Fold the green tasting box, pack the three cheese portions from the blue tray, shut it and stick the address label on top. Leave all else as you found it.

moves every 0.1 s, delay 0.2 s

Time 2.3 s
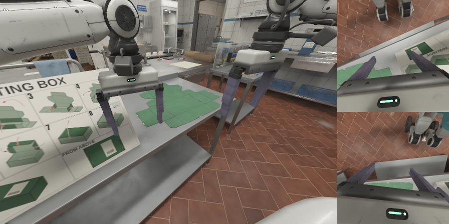C535 R559554328500600500408500461128e615502280 L477564319500600500408500460128e424509267 E476535

hold
E510502
E535506
E569512
E597517
E610520
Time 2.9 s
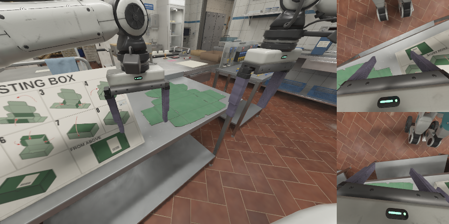C536 R571553320500600500404500472128e621501266 L488563321500600500404500472128e430509276 E483536

E604519
E578514
hold
hold
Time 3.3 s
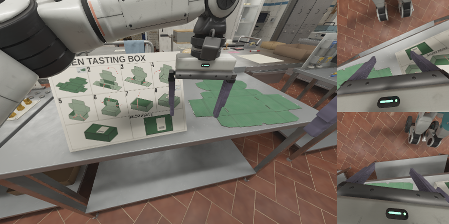C541 R601552286500600500401500512128e626500216 L525562319500600499401500511128e454507301 E506540

hold
hold
hold
hold
hold
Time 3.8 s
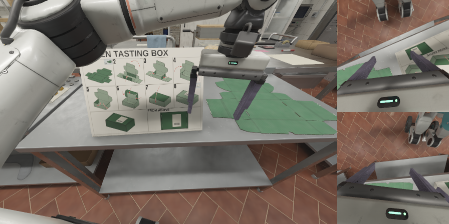C542 R607551275500600500403500523128e624499203 L535561316500600499402500522128e462507305 E513541

hold
R501500500
R504500499501502500500
R507500497501503500500
R509501496502504501500e502505491
R511502496502505501500e502507489
R513502495503506501500e503510488
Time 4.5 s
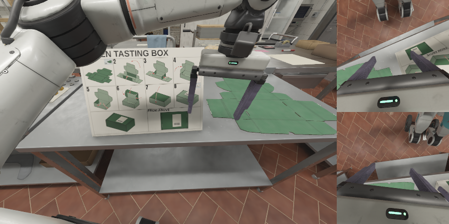C542 R609551274500600501403499526128e624501202 L535561316500600499402500522128e462507305 E513541

R515503495503507502500e504512487
R515504494503508502500e505514487
R515506494503508502500e505517487
R515508495504508503500e505519487
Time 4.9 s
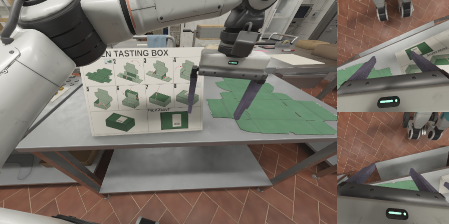C542 R615553272497600507407495536128e626507195 L535561316500600499402500522128e462507305 E513541

R515510496504507503500e506521489
R513511498503507503500e506522492
R510513500503507504500e506524495
R508514502503506504500e506525496
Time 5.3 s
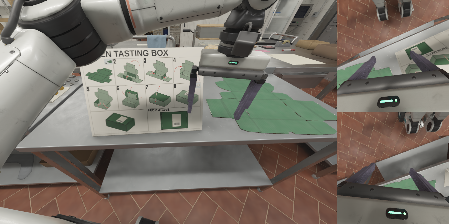C542 R622557270493599513412488546128e629516191 L535561316500600499402500522128e462507305 E513541

R505515505503505504500e507527502
R502516509503504504500e507527506
R499515512503502504500e506524509
R497513515502501503500e506522512
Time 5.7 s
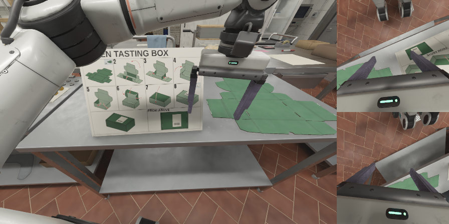C542 R624564272487597519417479552128e632528191 L535561316500600499402500522128e462507305 E513541

R494512518502500502500e507521518
R491510521e505520521
R490507522502499499500e505516523
R489504524502498498500e503510524 Le500499500
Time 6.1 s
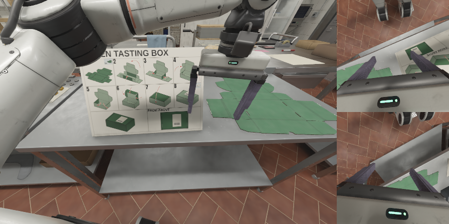C542 R622569280484596522418475552128e634537198 L535561316500600499402500522128e462507305 E513541

R488501524502497497500e503506525
R487498526502497496500e502501528 Le500500499
R487496525502497495500e501498527
R489493522502497494500e499495524 Le500499499
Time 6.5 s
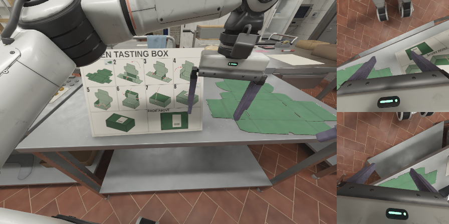C542 R617570289487596523416477548128e635541206 L535562316500600499402500522128e461507305 E513541

R489492520502497493500e499491523 Le500499499
R491491519502498493500e497489521
R492490517502498493500e497488519
R494489515502498493500e497488516
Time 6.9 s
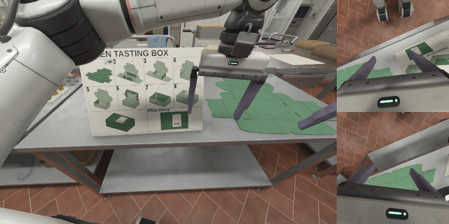C542 R612567298495597525412484544128e635538217 L535561316500600499402500522128e462506305 E513541

R495489513502498493500e497487513
R496490511502499493500e497489511
R497491510502500494500e497489509
R498491508501500494500e497489508
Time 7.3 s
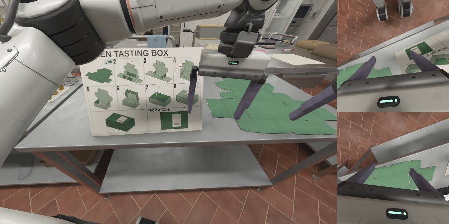C542 R610562305505596528409492542128e634533225 L535561316500600499402500522128e462506305 E513541

R498492506501499495500e497491507
R499495504501500497500e498495505
R500497502501500498500e499497502
hold
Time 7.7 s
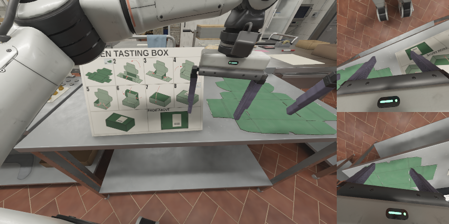C542 R609558308513595529409499541128e632528229 L535561316500600499402500522128e462506305 E513541

hold
hold
L474499501494503499460
R500500500 L449498502489506498460
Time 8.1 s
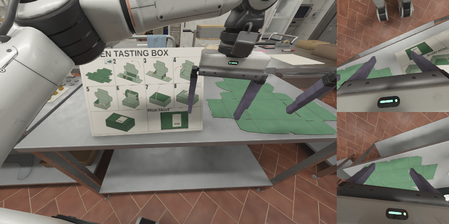C542 R609558308514594530409500541128e632528229 L535561316500600499402500522128e462506305 E513541

L437498501488508496460
L438497496489509496500
L438496493491509496460
L439496491493509495462
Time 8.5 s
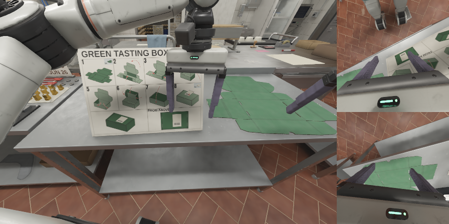C542 R609558308513594530409500541128e632528229 L511560316505599484406510532088e437512311 E513541

L439495489495510494500e440512489
L439495487496511493500e439512482
L439495486498511492500
R500501503499500500482 L440495486499511491500
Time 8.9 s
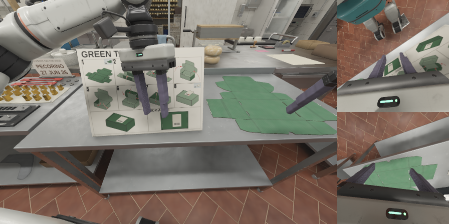C542 R609558308513594530409500541128e632528229 L485558312512596476413522544050e409518306 E513541

R500507516496500502500 L440495486501512489500
R501513531493500503500 L439496487502513487500
R501517538492500503500 L439497491504514485500
R501517538492500503500 L439498494505515482500
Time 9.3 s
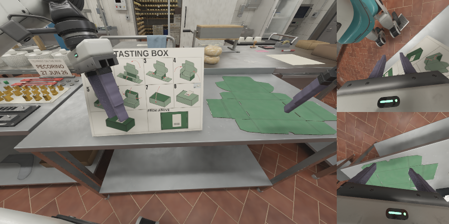C542 R609560313511596526409499541111e631527232 L462556307522594475424533556050e390525296 E513541

R501517538492500504500 L442500502507517479500
R501518538492500504500 L447503514508517476500
R502521537494500502500 L458507529507517475500
R502523535497500501500 L469510542507516475500
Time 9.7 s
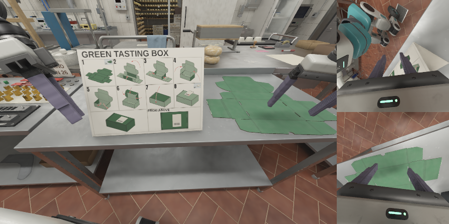C542 R610567330505599513409499541110e624527250 L437556306544586475452546575050e371535273 E513541

R502525532499500500500 L483512550505514478500e513502528
R502525529 L492513552503512482500e522500541
R501517519 L499510536502508489500
R500507507 L501504515
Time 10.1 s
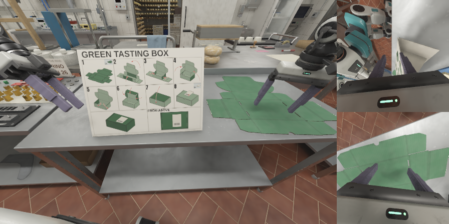C542 R610578344503600507409500541110e613528265 L425560324566568469488551585050e370538272 E513541

R501499501
hold
hold
L513512495
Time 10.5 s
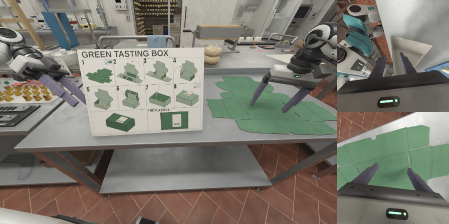C542 R611580347503600508409500541110e609530269 L425562331569564467495550586050e375538281 E513541

L525524489500500500470
L528527487
L525522489500500500460
L515513493500500500460
